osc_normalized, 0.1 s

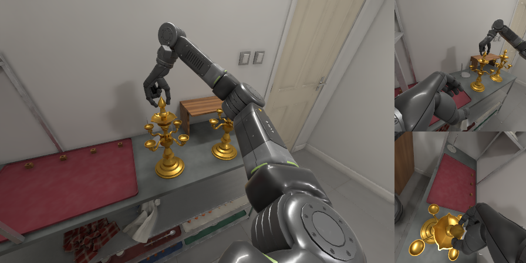R 525 -362 358, -15 -16 -97, 67 71 -22, 19, tips 15 23 124, 15 71 125, 7 44 74, -10 40 66, -21 39 59. L 439 124 365, -30 -63 -71, -78 59 -19, 40, tips 15 -20 124, 21 -74 125, 4 -74 125, -12 -75 122, -27 -77 109. Base. Head -47 33. Camera 64 -66 584, 56 -61 -56, -73 -68 2

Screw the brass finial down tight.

[-0.006, 0.005, 0.003, -0.006, 0.005, 0.157, 0.73, 0.000, 0.000, 0.000, 0.000, 0.000, 0.000, 0.000, 0.000, 0.000, 0.000, 0.000, 0.000, 0.000, 0.000, 0.000, 0.000, 0.000, 0.000, 0.000, 0.000, 0.000, 0.17, 0.000, 0.000, 0.000, 0.000, 0.000, 0.000, 0.000, 0.000, 0.000, 0.000, 0.000, 0.000, 0.000, 0.000, 0.000, 0.000, 0.000, 0.000, 0.000, 0.000]
